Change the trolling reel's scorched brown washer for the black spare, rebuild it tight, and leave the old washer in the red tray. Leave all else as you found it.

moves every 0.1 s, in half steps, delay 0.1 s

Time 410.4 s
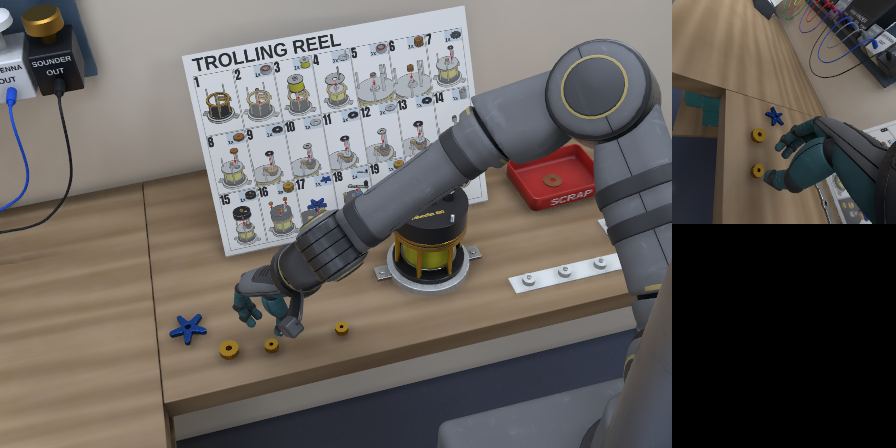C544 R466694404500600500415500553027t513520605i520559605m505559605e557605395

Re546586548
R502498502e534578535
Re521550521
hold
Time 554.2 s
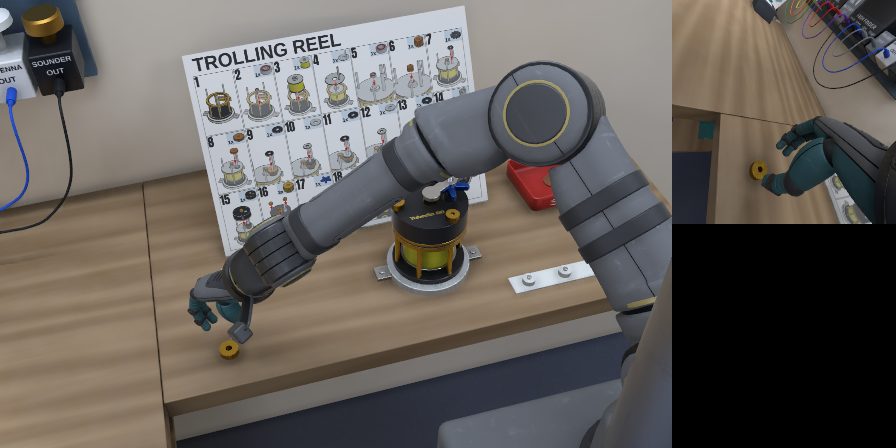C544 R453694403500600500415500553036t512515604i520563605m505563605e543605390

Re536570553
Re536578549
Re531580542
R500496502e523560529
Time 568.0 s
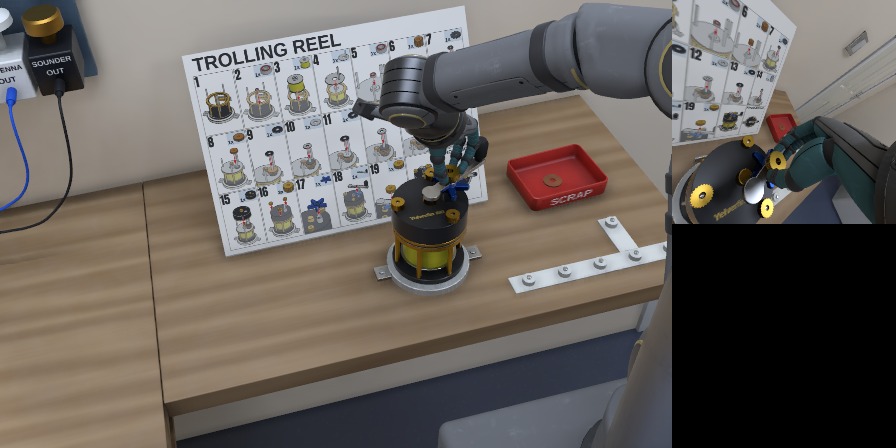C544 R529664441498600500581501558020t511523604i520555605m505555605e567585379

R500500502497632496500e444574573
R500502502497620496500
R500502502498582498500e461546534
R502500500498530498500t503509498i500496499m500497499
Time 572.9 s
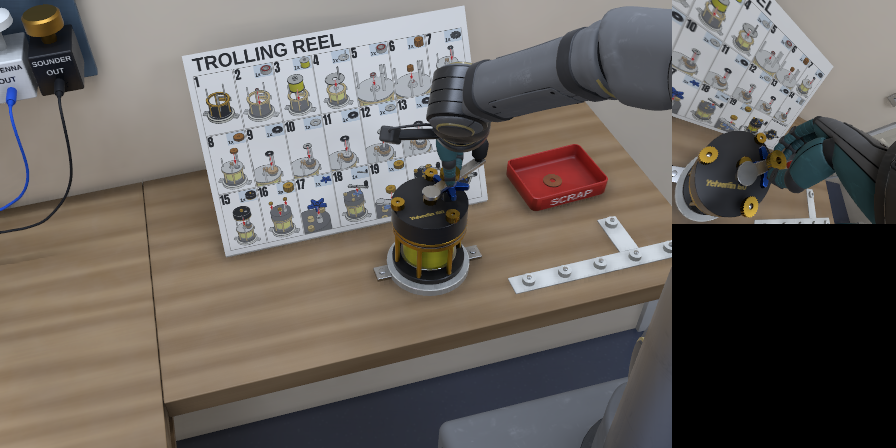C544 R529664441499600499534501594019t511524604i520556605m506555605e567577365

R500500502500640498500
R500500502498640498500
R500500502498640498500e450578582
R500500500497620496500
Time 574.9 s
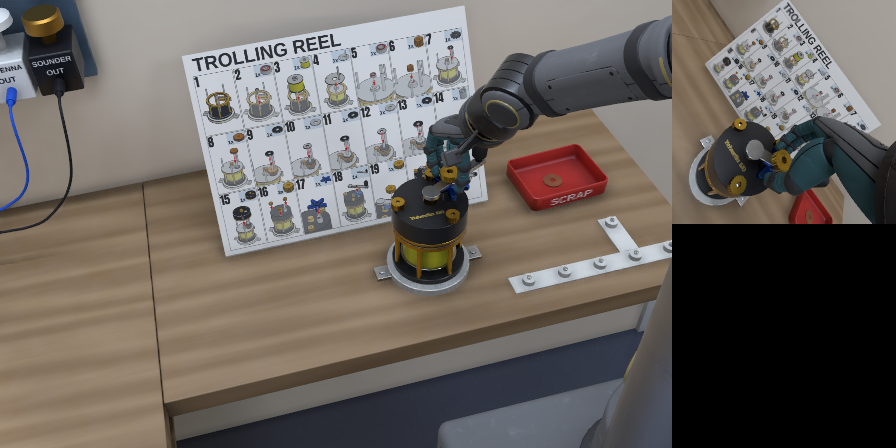C544 R528665440502600499439502579031t512518604i520561605m506561606e593585369

R503492506501362504500
R503496504499360504500
R502500502496358503500
R500502500496356503500t500501500i500499500m500497499
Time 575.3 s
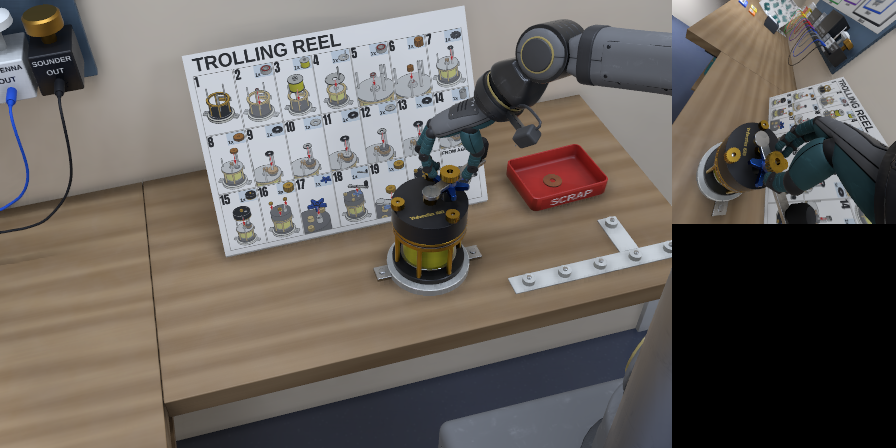C544 R529664441501600501401501512031t512518604i520561605m506561606e607611386

R500502500496356501500t500507500i500493500m500492499
R500502498496358501500m500494499
R500502498496392501500t501505499i499498499m500498499
Rt501508498i499496499m500497499
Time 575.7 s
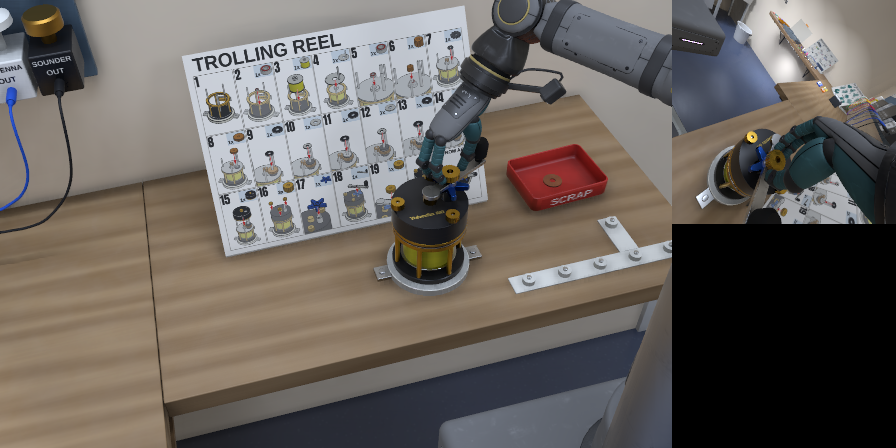C544 R529664441500600501423501436022t512523604i521557606m506556605e592621399

R502500498498476500500t501512496i499495498m499495498
Rt500508498i500496499m500496499
Ri500495499m500496499
hold
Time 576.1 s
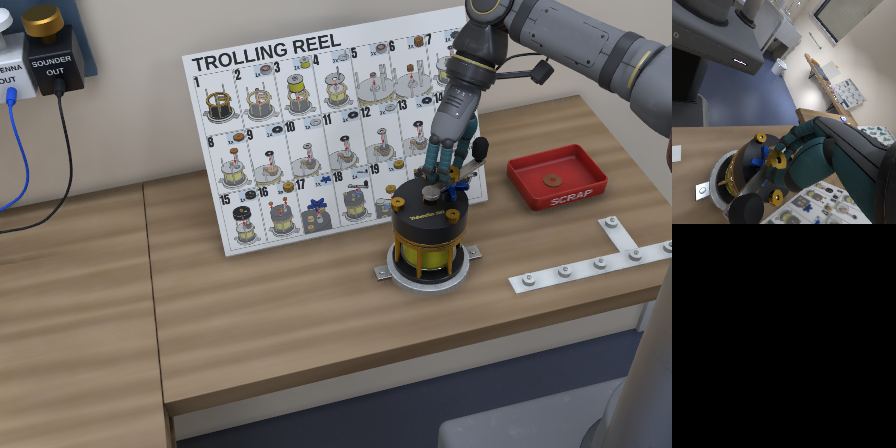C544 R529664441499600500436500423020t513524604i520557605m505555604e589622400

R502498498500518500500t499508498i499496499e519504495
R502500500500560500500
R502500500500604500500
R502498500500632500500
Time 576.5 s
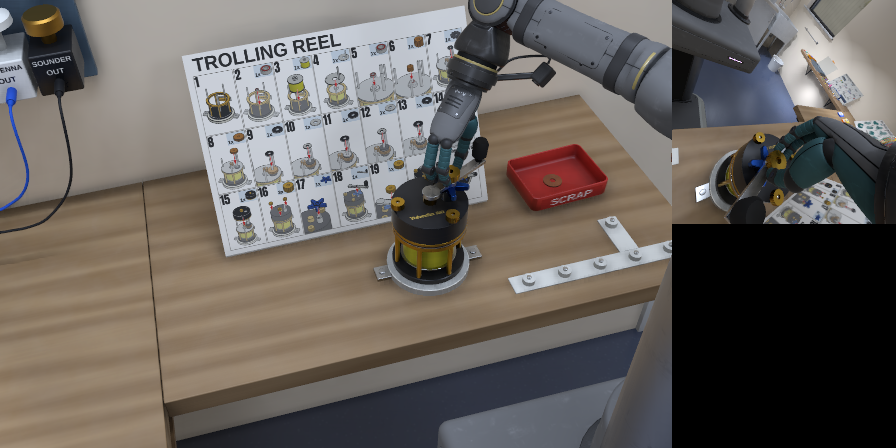C544 R529664441500600500428500430020t512523604i520556605m505555605e592622399

R500498500500642500500t501510497m500495498e590432416
R500498500500644502500t502511497i500495499m500494498
R500498500500642502500t502513497
R500500500501640504500i499495499m499494498
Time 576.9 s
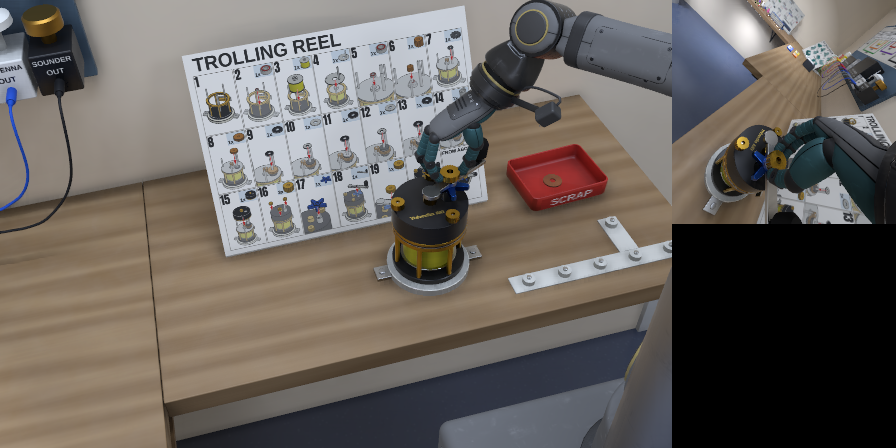C544 R529664441501600500401501512020t512523604i520556605m506555605e607606382

R498500498500632502500i499494499m499493498
R498502498500618502500t502514496
R500502500500606502500
R500502500500596502500
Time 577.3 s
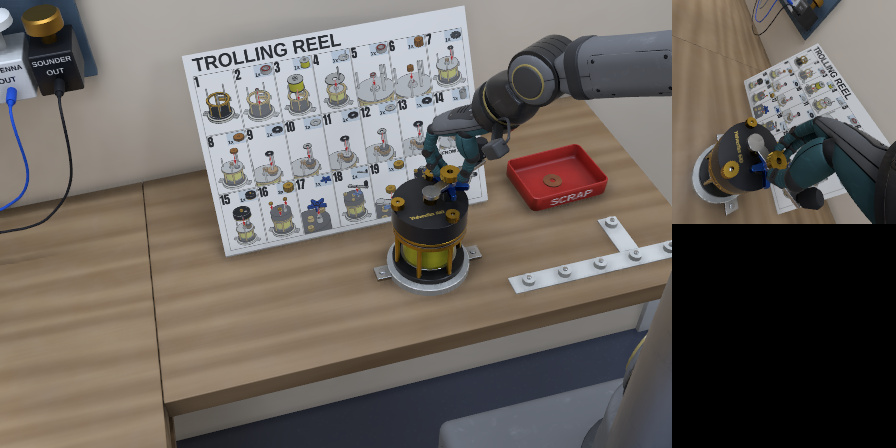C544 R529664441501600499435501576019t511524604i520555605m505555605e588581366

R500500502500594500500
R500498502500596500500
R500496502502604500500
R500498502502618500500e462510528
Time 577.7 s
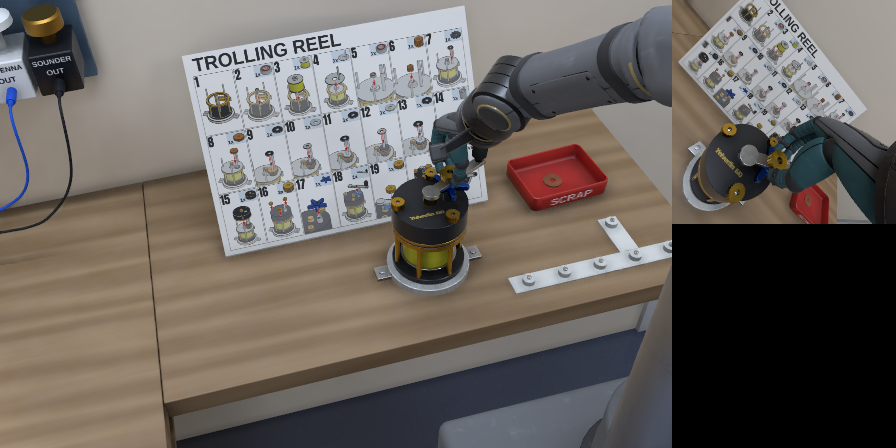C544 R529665441500600498485502599019t511524604i521555605m505555605e568575359

R499498504502630498500t504513496
R499498504502640498500
R499498504502642498500
R500500502499644496500
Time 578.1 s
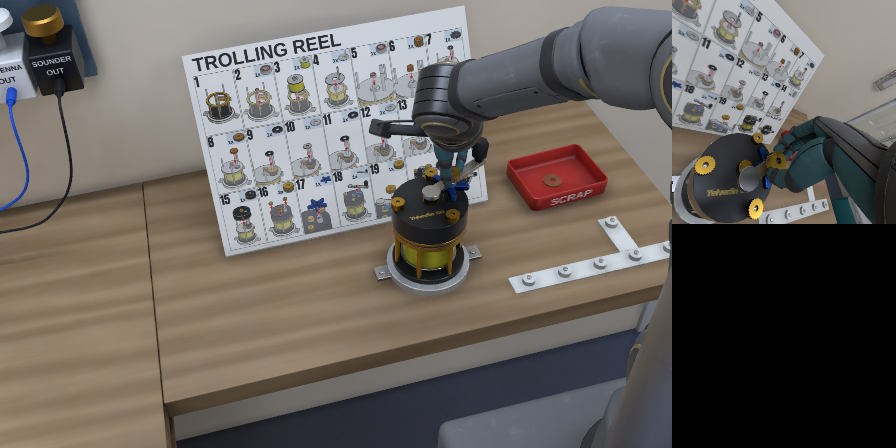C544 R529664441498600499556501583019t511523604i520555605m505555605e563580370

R500500502499644496500
R500500502497644496500e451580588
R500500500497626496500
R500500500498584498500
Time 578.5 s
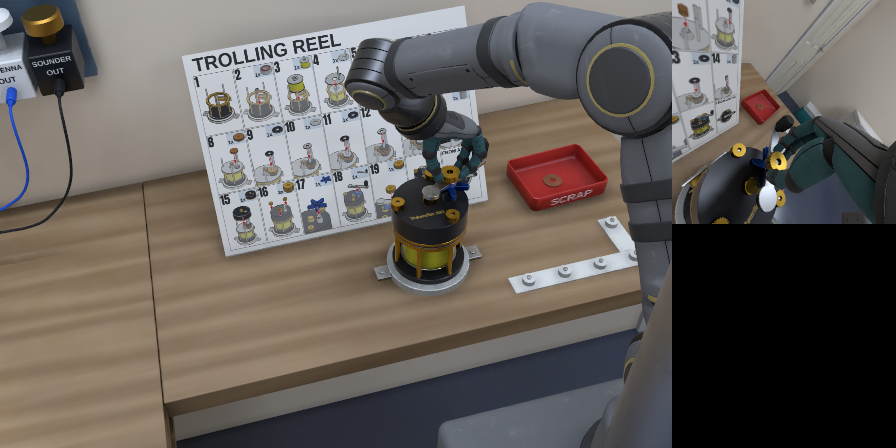C544 R529664441499600501599501514019t511523604i520554605m505555605e555591384

R500500500498524498500t503509498i499497499m500496498
R500500502500454500500t501501500i500499500m500499500
R500500502500402500500t500499500i500501500m500501500
R500500500500370498500t500498500i500501500m500501500
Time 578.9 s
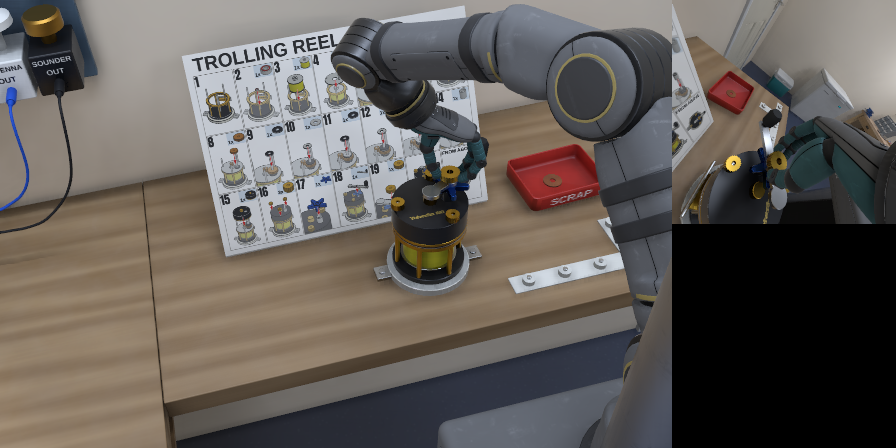C544 R529664441499600501600501504021t511522604i520555605m505556605e555590383

R500500500498360498500t499498500i500502500m500502500e551432422
R502500498500356498500t499498500i500503500m500502500
R502500498500358500500t499497500i500504500m500504500
R502500498500358500500t500497500m500503500
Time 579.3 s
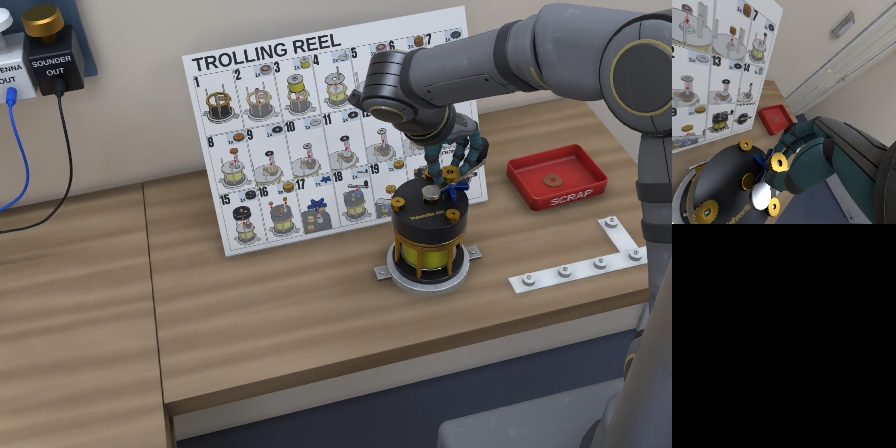C544 R529664441500600500566500575026t511519604i520557605m505558605e563579369

R500500498500362500500
R500500498498374500500t501500500i500501500
R500500500500386502500i500501500e546496481
R501500504500394502500t502500500
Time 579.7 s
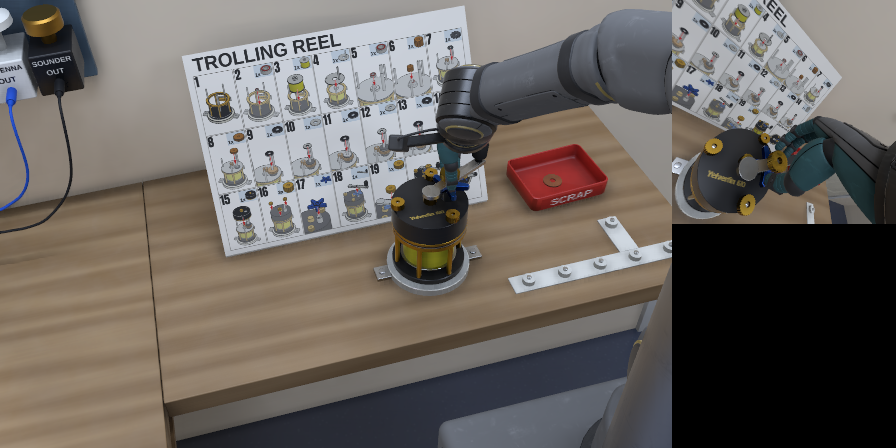C544 R528665440501600499494501600031t511517604i520560605m505560605e569575359

R501500506500396502500t501500500
R501494508501392504500
R501490508501384506500
R501488508501374506500e668644596
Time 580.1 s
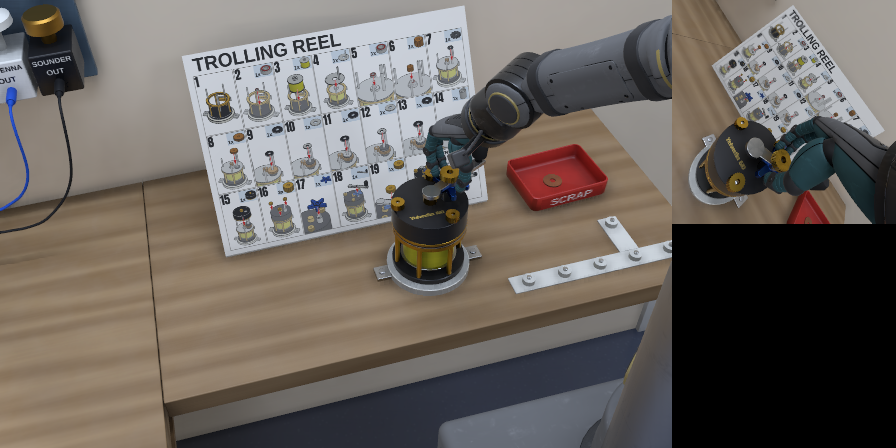C544 R528666440502600499437502577031t512518604i520561605m505561605e591584369

R503490506501366506500
R503496504499362504500
R500500502496360503500
R500502502496358501500t500501500i500498500m500498500
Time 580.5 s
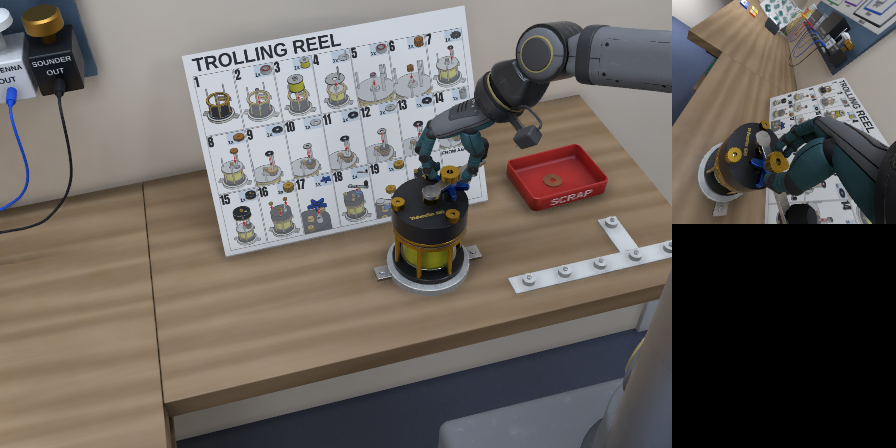C544 R529664441501600501402501522031t512518604i520561605m505561605e606603381

R500502500496356501500t500507500i500493500m500492500
R500502500496360501500t500509500i500491500m501494500
R500500498496394501500t501504500i499498500m500498499
R500500498496440501500t501507498i499497498m500498498
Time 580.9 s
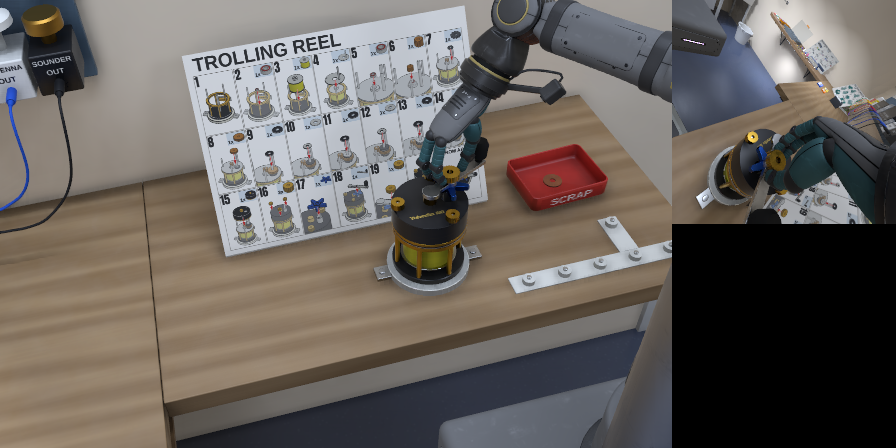C544 R529664441500600501418501443022t512522604i521557606m505556606e596618396

R502500498t501512496i499495498m500495497
hold
Rt500513496i499493498m500493498
hold
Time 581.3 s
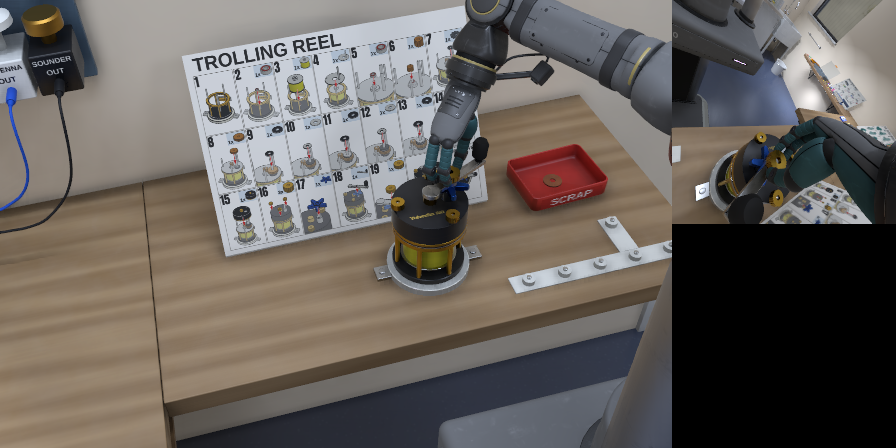C544 R529664441499600500436499423020t513524604i520556605m505555604e588621400

R502500498500516500500
R502500500502554500500i499494499e555490476
R502498500502594500500
R502498500500622500500
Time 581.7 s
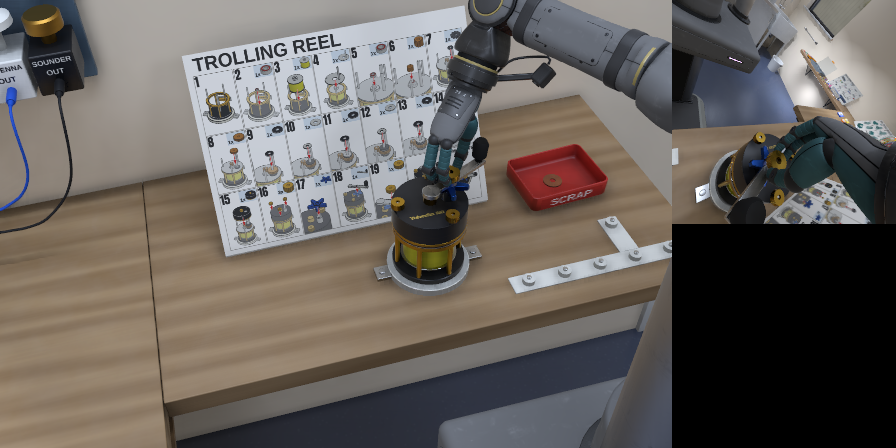C544 R529664441500600500424500435019t512524604i520556605m505555605e595619397

R500498500498632500500
R500500500498634502500e560418414
R500500500500634502500
R500500500500632502500
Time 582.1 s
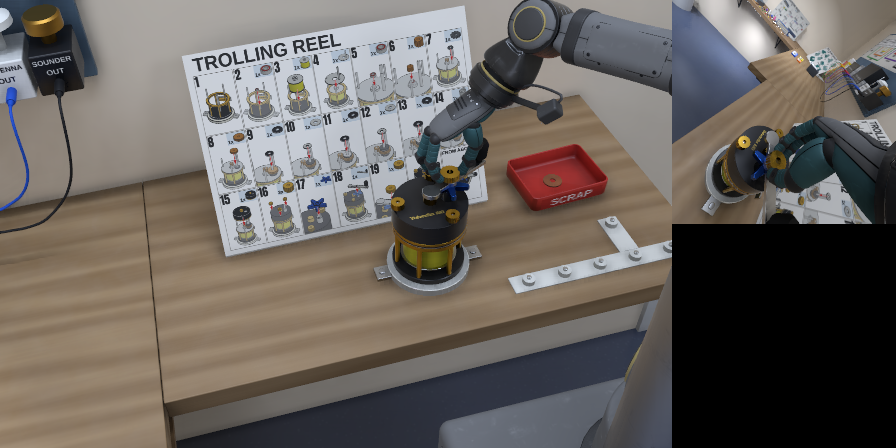C544 R529664441501600500400501505019t512523604i520555605m505555605e606606383

R500500500500626502500
R500502500500616502500
R500502500500602502500
R500502500500590500500
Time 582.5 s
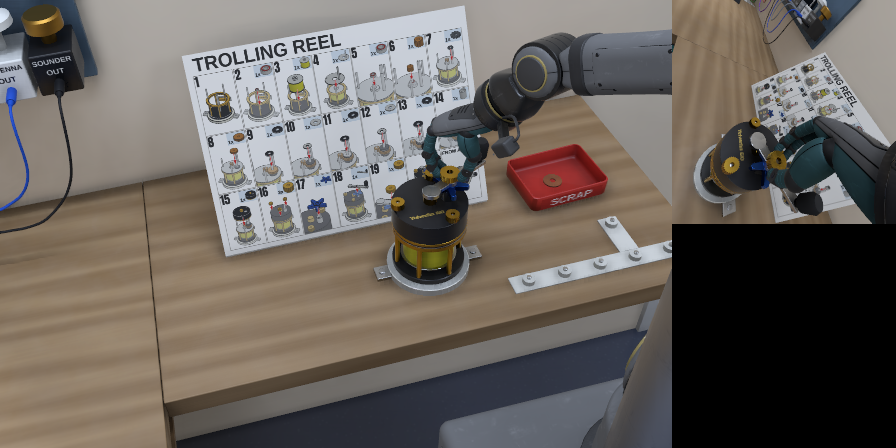C544 R529665441500600500428501569019t511523604i520555605m505555605e590583368

R500502500500584500500
R500500500500582500500
R500498500500584500500t504513496m500494498
R500498502500592500500
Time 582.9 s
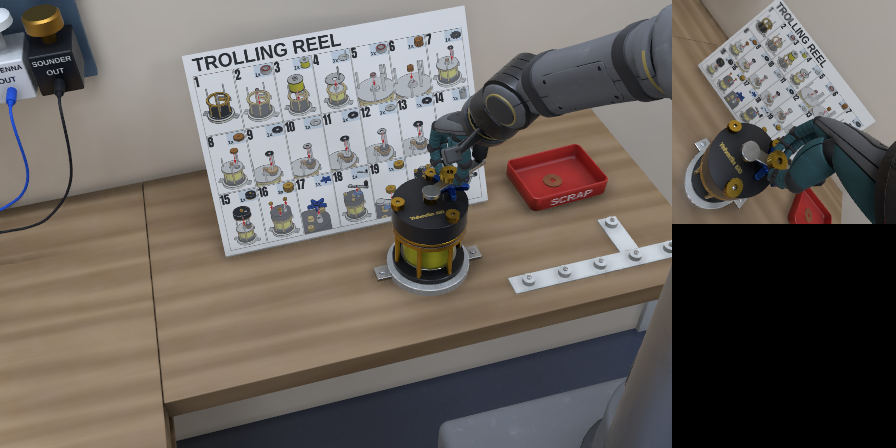C544 R529665441500600499470501595019t511524604i520555605m505555605e569575359

R500498502502602498500
R499498504502616498500e472516543
R499498504502626498500
R499498504502632498500
